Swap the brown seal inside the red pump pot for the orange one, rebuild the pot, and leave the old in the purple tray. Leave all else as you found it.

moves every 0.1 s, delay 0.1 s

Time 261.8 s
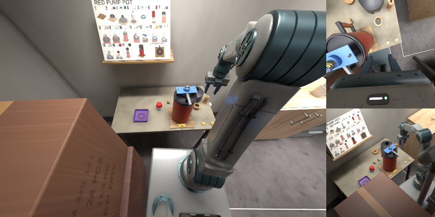C553 R575618367500600500596500474041e547515296 E502554

R520553495500515500500
R517554495500515500500
R516554495500515499495
R517553494500515499500
R517553494500514500500
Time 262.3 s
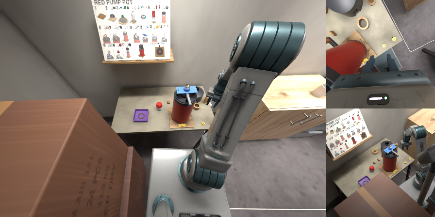C553 R584646364500600500586500448036e554523313 E502554

R520552494500513500500
R522552493500512500500
R525550492501511500500
R527548492501510500500
R527543492500508500500
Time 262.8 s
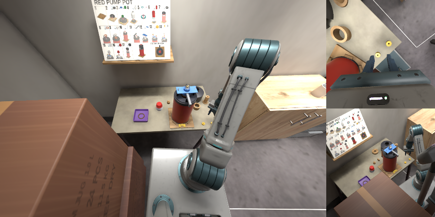C553 R597673360499600500573500431036e568539328 E502554

R523538493500506500500
R514530496
R505523498
R500513500
hold
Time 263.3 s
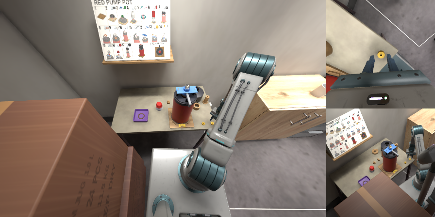C553 R603688358499600500569500427036e578550333 E502554

hold
hold
R501506500
R501512499
R500515499
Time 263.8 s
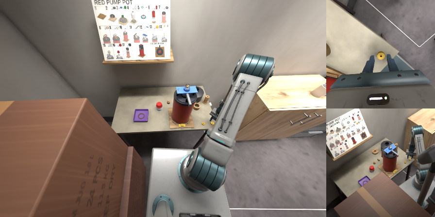C553 R604691358500600500569500427036e579551334 E502554

R499512500
R500506500
R500502500
hold
R500500500500500499481
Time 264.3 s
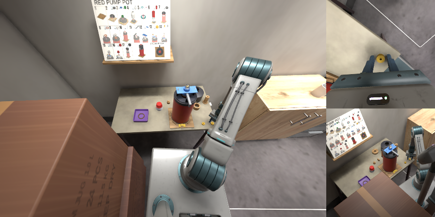C553 R603694358500600500569500427036e580554335 E502554

hold
hold
hold
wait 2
R499490500500499500504
R496479500500496500500
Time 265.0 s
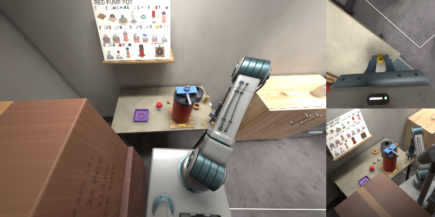C553 R603693358500600500569500428024e579553335 E502554

R489468499500488500500
R483461498500480500500
R477455496500472501500
R475452494500465501500
R475450493500459500500
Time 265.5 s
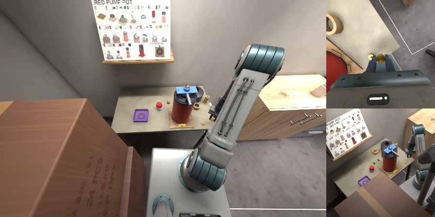C553 R594672357500600501592500461024e570535323 E502554

R476450494500456500500
R477450494500454500500
R479451494499452500500
R480452494499451500500
R481453494500451501500
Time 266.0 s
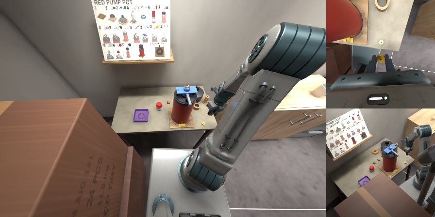C553 R582646353501600500590499544024e561519302 E502554

R482453495500451501500
R482454497500451500500
R482454499500451500500
R482454499500451501500
R482453500500451501500
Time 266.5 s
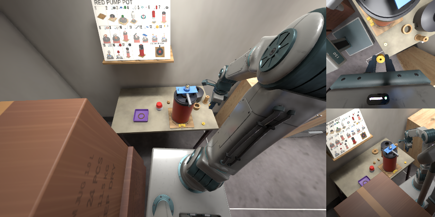C553 R573621351500600500522500598024e550512283 E502554

R481452504500451500500
R479451509500451500500
R478452514500452500500
R477457522500454500500
R476465531500457501500
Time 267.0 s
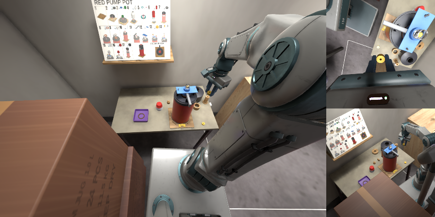C553 R561596357501600501439500579024e542510276 E502554

R476480540500462501500
R479495543500468500500
R484509535500477500500
R491518522500486500500
R497523510501494500500
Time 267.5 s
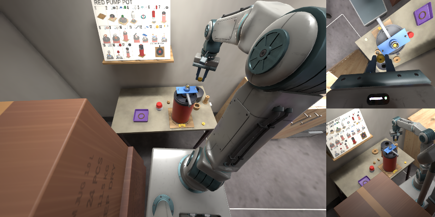C553 R552594375500600499408501539024e549513290 E502554

R499523502
R500514500
R500505499
hold
hold
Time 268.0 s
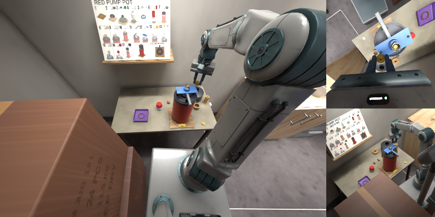C553 R552601376500600500408500538024e550514292 E502554

hold
R500502500
R500504500
R500505500
R500505500
R500505500
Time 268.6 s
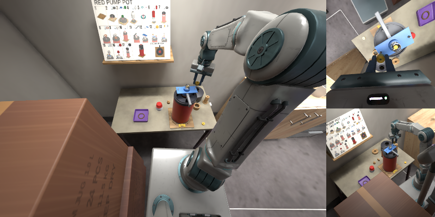C553 R552602376500600500408500538024e550514293 E502554

R500505500
R501505500
R501505500
R500505500
R500505500
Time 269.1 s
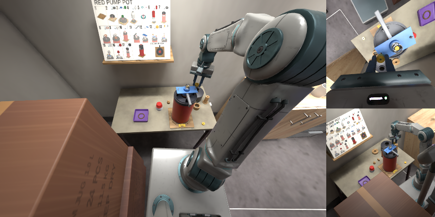C553 R552605376500600500408500538024e551515294 E502554

R500505500
R500505500
R500505500
R500505500
R500505500
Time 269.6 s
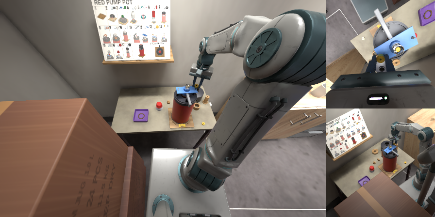C553 R552608376500600500408500538024e552515295 E502554

R500505500
R500505500
R500505500
R500505500
R500505500
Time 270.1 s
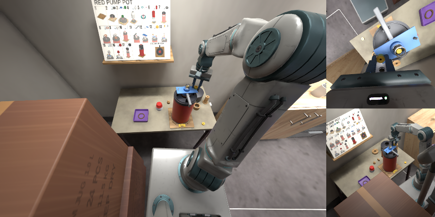C553 R552611376500600500408500538024e552515296 E502554

hold
R500500500
hold
hold
hold
hold
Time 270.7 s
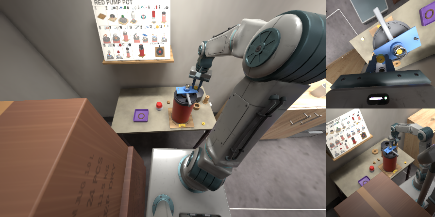C553 R552611376500600500408500538024e552515296 E502554

hold
R501500501500524500500
R501500501500549500500
R500500500500560500500
R500500500500560500500
R501500500499560500500
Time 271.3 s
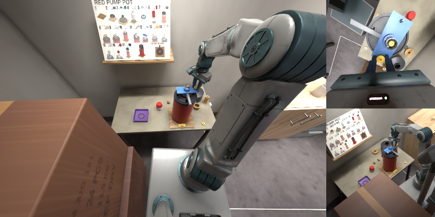C553 R552611376500600500461500592024e550515296 E502554

R501500500499561500500
R501500500500561500500
R501500500499560500500
R501500500499560500500
R501500500499561499500
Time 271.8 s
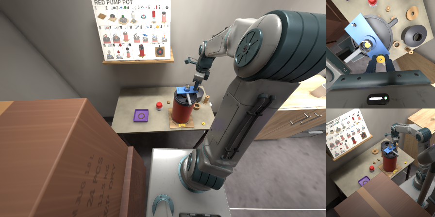C553 R552611376500600501564500577024e547515296 E502554

R500500499499561499500
R500500499499561500500
R500500499500560500500
R500500499500560500500
R500500499499561500500
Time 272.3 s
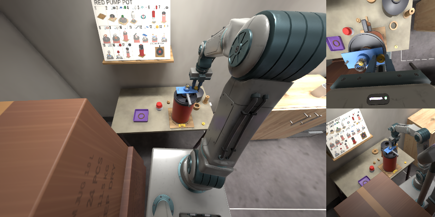C553 R552611376500600501597500478024e544515297 E502554

R500501500499561500500
R500501500500561500500
R500501500500560500500
R500501500499560500500
R500501500499561500500
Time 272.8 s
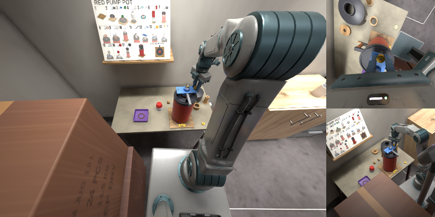C553 R552611376500600500524500403024e541515297 E502554

R500501500500561500500
R500501500500560499500
R500501500499560499500
R500501500500561500500
R500501500500561500500
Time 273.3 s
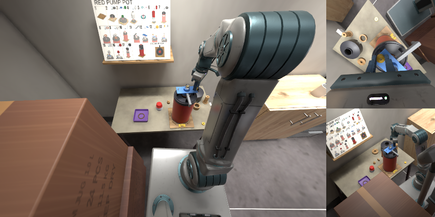C553 R552611376500600500424500435024e538515298 E502554

R500501501500557500510
R500501501500536500506
R500500500500514500500
hold
R500499500500496500500
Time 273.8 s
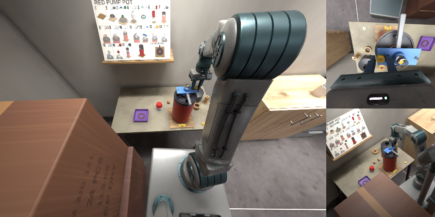C553 R552611376500600500401500484030e537515298 E502554

R500500500500475500500
R500500500500453500500
R500500500500442500500
R500500500500440500500
R500500500500439501500
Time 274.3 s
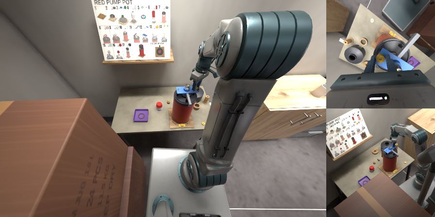C553 R552611376500600500441500419030e539515298 E502554

R500500500500439501500
R500500500500439501500
R500500500500439500500
R500500500501440500500
R500500500501440501500
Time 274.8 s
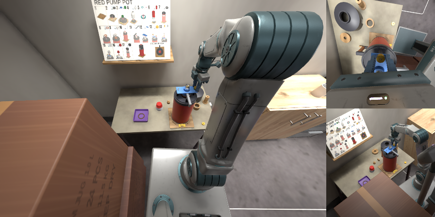C553 R552611376500600500546500411030e541515297 E502554

R500500500500440501500
R501500500500439500500
R500500500500439500500
R500500500500439500500
R500500500500440500500
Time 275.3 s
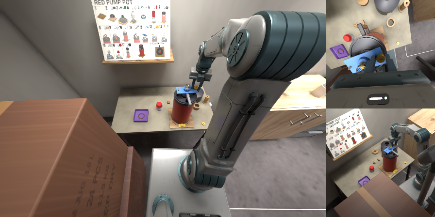C553 R552611376500600500600500501030e544515297 E502554

R500500500500440500500
R500500500501440500500
R500500500501439501500
R500500500500439500500
R500500500500440500500
